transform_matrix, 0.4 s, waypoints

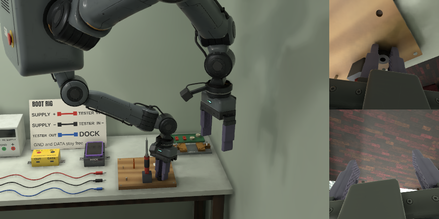R 350 -404 410, 0 0 -100, 0 -100 0, 94. L 433 97 29, -11 -5 -99, 41 -91 0, 21. Base. Camera -292 -1397 948, 41 84 -36, 90 -44 0
right matrix: 1.000 0.000 0.000 0.350 0.000 -1.000 0.000 -0.404 0.000 0.000 -1.000 0.410; gripper: 0.094
left matrix: 0.903 0.414 -0.114 0.433 0.411 -0.910 -0.048 0.097 -0.124 -0.004 -0.992 0.029; gripper: 0.021
base: 0.000 0.000 0.000

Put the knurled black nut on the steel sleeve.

left matrix: 0.965 0.245 -0.095 0.426 0.249 -0.968 0.035 0.106 -0.083 -0.058 -0.995 0.176; gripper: 0.000
